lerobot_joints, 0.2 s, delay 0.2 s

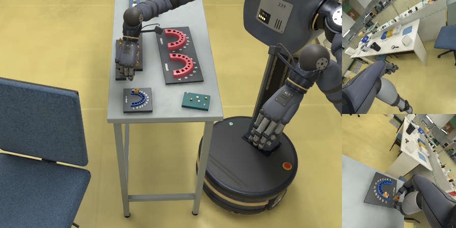R joints 18 48 -13 105 63 -71 -14, 522 -303 94, 1 1 -100, 82 58 2, 3, tips 15 34 124, 16 59 125, 6 44 69, -10 41 61, -22 40 55. L joints 60 48 -24 113 56 -108 34, 534 298 334, 0 0 -100, -100 0 0, 96, tips 15 12 123, 21 -106 124, 4 -106 125, -13 -107 122, -28 -104 102. Torso joints 747. Base. Camera 1223 611 1178, -47 -46 -75, -73 69 3
{"right_j1.pos": 18.2, "right_j2.pos": 48.5, "right_j3.pos": -12.7, "right_j4.pos": 105.2, "right_j5.pos": 62.7, "right_j6.pos": -71.1, "right_j7.pos": -14.4, "right_grip.pos": 3, "right_thumb_x.pos": 15.3, "right_thumb_y.pos": 33.7, "right_thumb_z.pos": 123.9, "right_index_x.pos": 15.6, "right_index_y.pos": 59.4, "right_index_z.pos": 125.2, "right_middle_x.pos": 6.0, "right_middle_y.pos": 43.7, "right_middle_z.pos": 68.7, "right_ring_x.pos": -9.7, "right_ring_y.pos": 41.3, "right_ring_z.pos": 60.9, "right_little_x.pos": -21.6, "right_little_y.pos": 40.2, "right_little_z.pos": 54.8, "left_j1.pos": 59.6, "left_j2.pos": 48.4, "left_j3.pos": -23.9, "left_j4.pos": 112.5, "left_j5.pos": 55.5, "left_j6.pos": -107.5, "left_j7.pos": 34.1, "left_grip.pos": 100, "left_thumb_x.pos": 15.0, "left_thumb_y.pos": 12.0, "left_thumb_z.pos": 123.1, "left_index_x.pos": 21.1, "left_index_y.pos": -105.7, "left_index_z.pos": 124.2, "left_middle_x.pos": 4.0, "left_middle_y.pos": -106.2, "left_middle_z.pos": 125.3, "left_ring_x.pos": -12.6, "left_ring_y.pos": -106.9, "left_ring_z.pos": 121.5, "left_little_x.pos": -28.2, "left_little_y.pos": -104.4, "left_little_z.pos": 102.2, "t1.pos": 746.7, "forward.pos": 0.0, "left.pos": 0.0, "turn_left.pos": 0.0}

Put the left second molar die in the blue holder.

{"right_j1.pos": 21.2, "right_j2.pos": 45.6, "right_j3.pos": -16.4, "right_j4.pos": 97.2, "right_j5.pos": 68.9, "right_j6.pos": -69.5, "right_j7.pos": -30.3, "right_grip.pos": 0, "right_thumb_x.pos": 15.5, "right_thumb_y.pos": 36.9, "right_thumb_z.pos": 123.0, "right_index_x.pos": 15.7, "right_index_y.pos": 56.0, "right_index_z.pos": 124.2, "right_middle_x.pos": 5.8, "right_middle_y.pos": 43.8, "right_middle_z.pos": 68.9, "right_ring_x.pos": -9.8, "right_ring_y.pos": 41.4, "right_ring_z.pos": 60.4, "right_little_x.pos": -21.3, "right_little_y.pos": 40.3, "right_little_z.pos": 54.8, "left_j1.pos": 59.5, "left_j2.pos": 48.4, "left_j3.pos": -23.8, "left_j4.pos": 112.5, "left_j5.pos": 55.6, "left_j6.pos": -107.5, "left_j7.pos": 34.1, "left_grip.pos": 100, "left_thumb_x.pos": 15.0, "left_thumb_y.pos": 12.0, "left_thumb_z.pos": 123.1, "left_index_x.pos": 21.1, "left_index_y.pos": -105.7, "left_index_z.pos": 124.2, "left_middle_x.pos": 4.0, "left_middle_y.pos": -106.2, "left_middle_z.pos": 125.3, "left_ring_x.pos": -12.6, "left_ring_y.pos": -106.9, "left_ring_z.pos": 121.5, "left_little_x.pos": -28.2, "left_little_y.pos": -104.4, "left_little_z.pos": 102.2, "t1.pos": 746.7, "forward.pos": 0.2, "left.pos": 0.0, "turn_left.pos": 0.0}
